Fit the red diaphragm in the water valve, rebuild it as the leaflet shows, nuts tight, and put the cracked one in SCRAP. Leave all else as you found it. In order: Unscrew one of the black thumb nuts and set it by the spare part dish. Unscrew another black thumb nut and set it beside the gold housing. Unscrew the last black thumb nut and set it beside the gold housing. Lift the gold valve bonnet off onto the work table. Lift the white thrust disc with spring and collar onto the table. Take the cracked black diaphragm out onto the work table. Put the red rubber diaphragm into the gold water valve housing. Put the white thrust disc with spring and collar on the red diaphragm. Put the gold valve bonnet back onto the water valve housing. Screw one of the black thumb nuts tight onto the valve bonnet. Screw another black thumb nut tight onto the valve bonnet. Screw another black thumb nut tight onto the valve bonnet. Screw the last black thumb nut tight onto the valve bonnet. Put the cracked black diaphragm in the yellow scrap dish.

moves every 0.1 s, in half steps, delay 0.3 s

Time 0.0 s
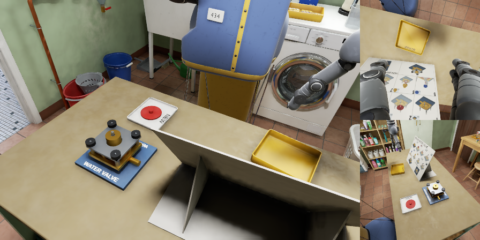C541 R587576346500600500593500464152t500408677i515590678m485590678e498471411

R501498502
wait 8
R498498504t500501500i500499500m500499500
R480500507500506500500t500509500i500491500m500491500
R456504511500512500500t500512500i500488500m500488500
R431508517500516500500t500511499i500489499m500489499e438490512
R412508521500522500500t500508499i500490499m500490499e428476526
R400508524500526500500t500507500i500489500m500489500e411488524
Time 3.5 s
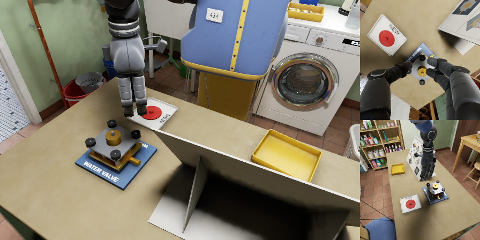C541 R473592371501600500520500402030t500471675i515524677m485524677e409477454

R500508500e496508498
Re497504500
Ri500504501m500504501
hold
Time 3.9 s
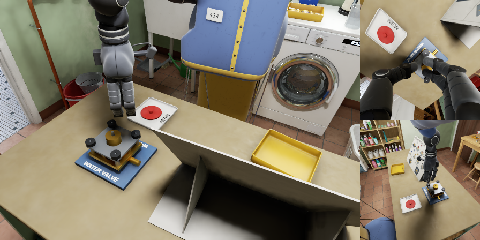C541 R469596372500600500516500401016t500481674i515519676m485519676e405480456

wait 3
R504496502
R507496503
hold
hold
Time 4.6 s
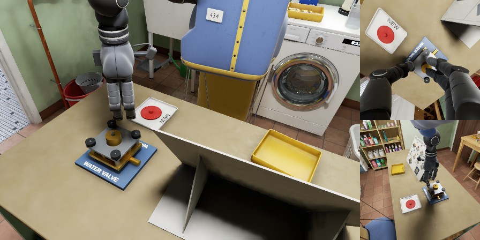C541 R469596372500600500516500401030t500473677i515526678m485526678e405480456

hold
R514514495
R525534490
R528550485
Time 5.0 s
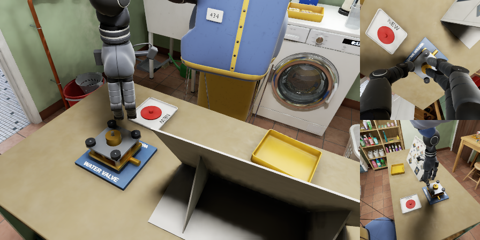C541 R469595372500600500516500401030t500473677i515526678m485526678e405480456

R527554486e506528464
R515550494e500526476
R508542501e494524485
R502522503
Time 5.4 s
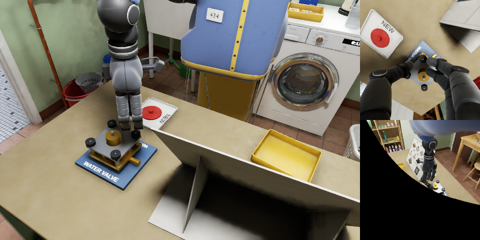C541 R474604370500600501516501401030t500473677i515526678m485526678e407483450

hold
hold
hold
R503500500t500508500i500492500m500492500
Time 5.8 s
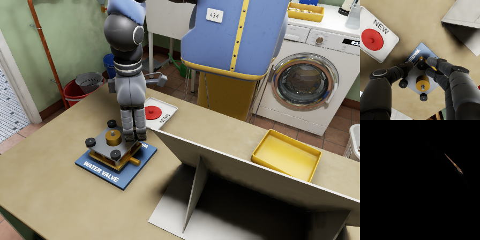C541 R475612369500600501516501401030t500473677i515526678m485526678e407487445

R503502500t500512500i500488500m500488500
R503502500t500501500i500499500m500499500
Rt500503498i500498498m500497498
R504500502t500505497i500497498m500494497
R504500502500494500500t500510496i500493497m500492497
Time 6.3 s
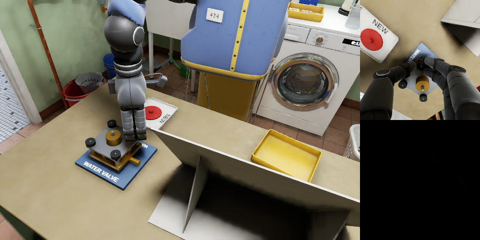C541 R475612369500600500516500401016t500481677i515518678m485520679e407488445

R502498503500460500500t500506498i500496499m500494498
R501498502500424500500t500504498m500494498e503488505
R503498500500408500500t500499500i500502501m500497499
R503498500500406500500t500498501i500503501m500498500e510484503
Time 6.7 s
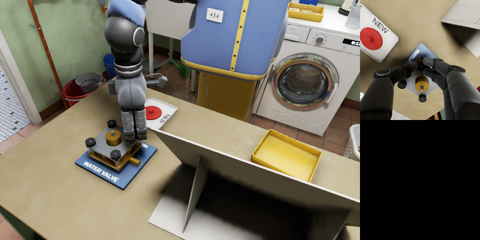C541 R475612369500600500521500402012t500483675i515516676m485520677e407488445

R502500499500404500500m500499500
R500500500500404500500t500501500i500500501m500499500e510484503
R502500499500404500500t500502500i500499500
R502500499500406500500e511484502
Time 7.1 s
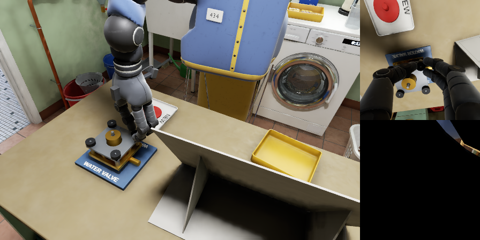C541 R475612369500600500578500437014t500481675i515517677m485518677e409484446

R503500498500406500500
R504500499500406500500e513482501
R504500499500404497500
R506500498500400497500t500503499e517480500
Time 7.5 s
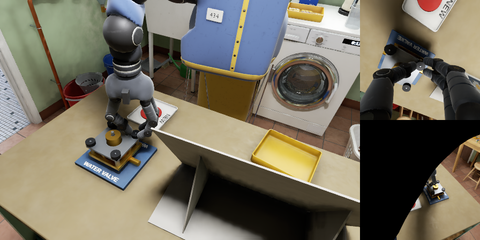C541 R474612369500600500600500505014t500481675i515517677m485518677e412480447

R506500498500402500500t500503499m500499500
R507500500500400500500
R508500501500400500500e517484500
R507500503500402500500e523480501
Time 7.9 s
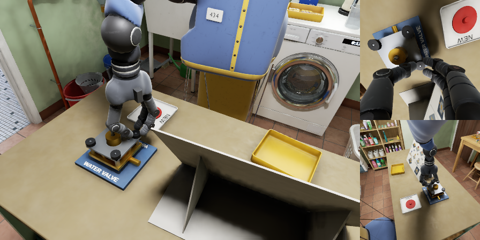C541 R474612368500600500572500570014t500481675i515517677m485518677e416475447

R507500503499402498500e523480501
R505500504500402497500
R505500504502402499500t500502500
R505500504500400500500e527480496
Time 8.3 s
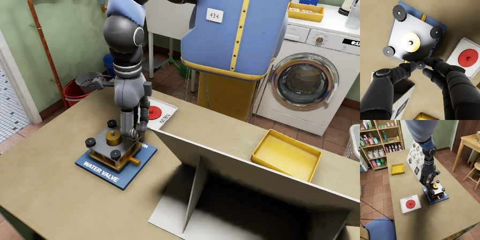C541 R475612368500600500505500600014t500481675i515517677m485517677e421469447

R507500503500400500500
R506500505500400500500i500498499m500499500e529480499
R503500505500402500500i500496499e529480499
R503500505500400500500
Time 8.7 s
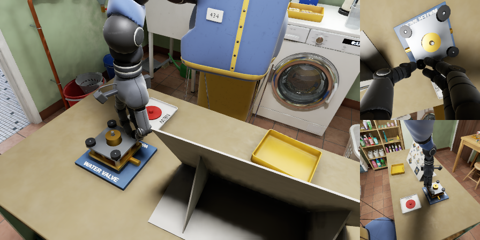C541 R475612368500600500436500577014t500481676i515518677m485517677e427464447

R504500502500402500500e528482498
R504500502502402499500
R503500505502402499500m500499500e528482498
R502500503499402498500
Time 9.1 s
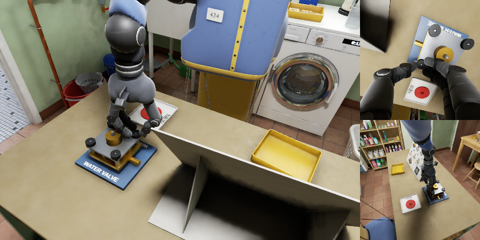C541 R475612369499600500401499513014t500482676i515519677m485517677e433459448

R504500502499404498500e506498498
R504500502500432500500t500502500i500495499m500498500
R504500502502470499500
hold
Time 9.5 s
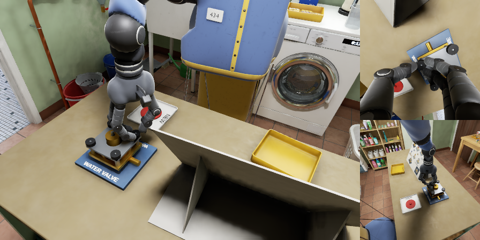C541 R475612369500600500417500444014t500482676i515519677m485517677e440454448

Rt500502499i500495499m500497499
hold
Rt500501500i500498500m500499500e484514494
R503498500t500499500i500501500m500501500e475518496
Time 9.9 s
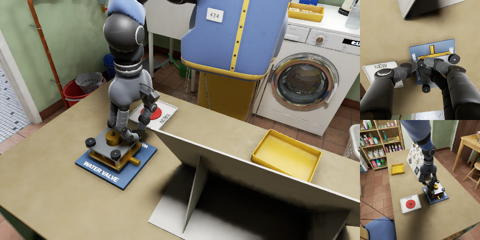C541 R475612369500600500432500427013t500482676i515519677m485517677e441454448

R503494500t500498500i500502500m500502500e472518498
R503490500500502500500t500497500i500503500m500503500e473518500
R503488500500530500500t500496500i500504500m500504500e450536499
R503490500500568500500t500496500i500502500m500504500e405578494
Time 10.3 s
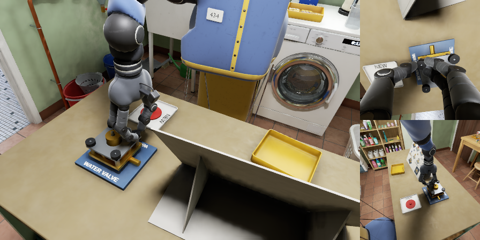C541 R475612369500600500432500427014t500482676i515520678m485517677e438455449

R503492500500592500500t500496500e391602489
R499496498501598502500e426578489
R502496499501600502500m500501500
R506494501500598503500i500501500
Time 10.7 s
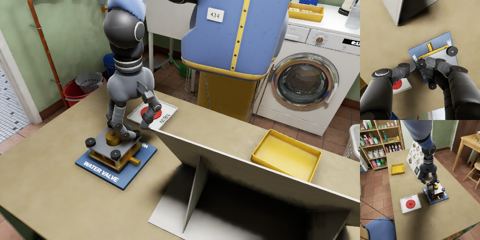C541 R475610369501600500412501452022t500477676i515523678m485521677e426463449

R504496502501596502500e481524494
R501498502501596502500
R500500500500596500500
R501500502500596500500e480528497
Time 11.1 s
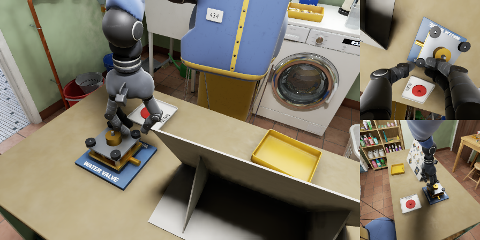C541 R475609369500600500403500524025t500475676i515523678m485523677e415475448

R501498502500596500500
R504496502500596503500
R503498500501596502500e487524495
R503498500500596500500
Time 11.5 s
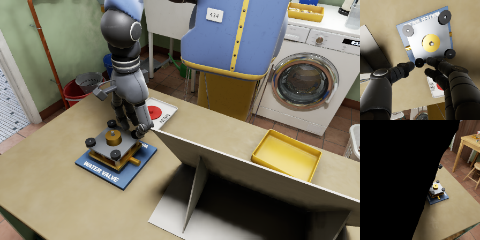C541 R475610369501600500444500583025t500475676i515524678m485523678e411480448

R501498502500596500500e486522498
R501498502501594502500
R502498503501594502500
R504498502500592500500e493510500
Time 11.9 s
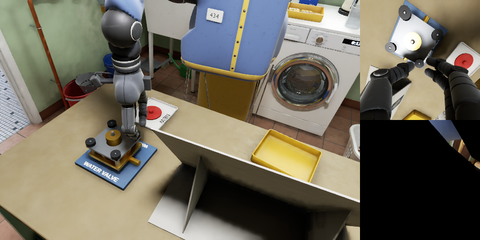C541 R475610369501600500513500599025t500475676i515524678m485523678e408485447

R501498502500590500500e498500501
R504496502501590502500
R504498502501592502500
R501498502498594501500e486524498
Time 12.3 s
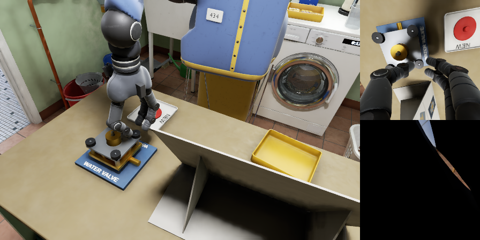C541 R474610369501600500574500568025t500475676i515524678m485523678e406488447

R501498502498596501500
R504498502500596500500e490518497
R506498501500594500500
R504496502500594500500
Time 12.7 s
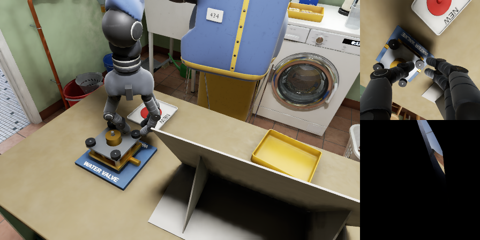C541 R474609369500600499600500504025t500475676i515524678m485523678e404490446

R504498502500596500500e489524495
R504504502500596500500
R504508502501594502500e494522492
R503506500500562500500e497514495
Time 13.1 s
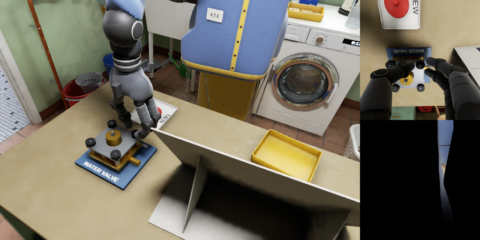C541 R475609369500600499578499438025t500475676i515524678m485523678e402495445

R503500500500526500500
hold
hold
R504502502t500501500i500498500m500499500e502498499
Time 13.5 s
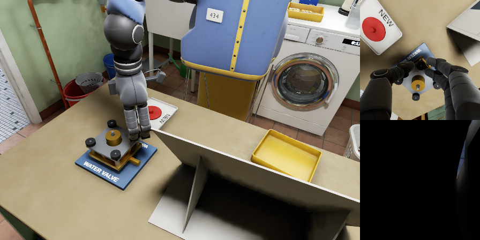C541 R475611369500600500533500406025t500475676i515524678m485523678e401498444

R503506500t500510500i500490500m500491500e506490501
R503506500t500502500i500498500m500499500e507486503
Rt500501500i500498500e507486503
Rt500500501i500499500m500499500
